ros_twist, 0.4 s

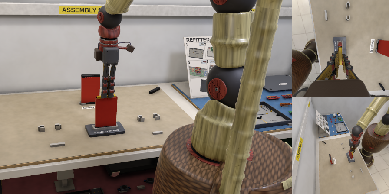R 494 -216 174, 0 0 -100, 68 -73 0, 10. Base. Camera -62 896 705, 31 -86 -40, -92 -37 8

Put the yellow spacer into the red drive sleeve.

twist: {linear: {x: 0.000, y: 0.000, z: 0.000}, angular: {x: 0.00, y: 0.00, z: 0.00}}
gripper: {position: 0.025}
cmd_vel: {linear: {x: 0.000, y: 0.000}, angular: {z: 0.000}}
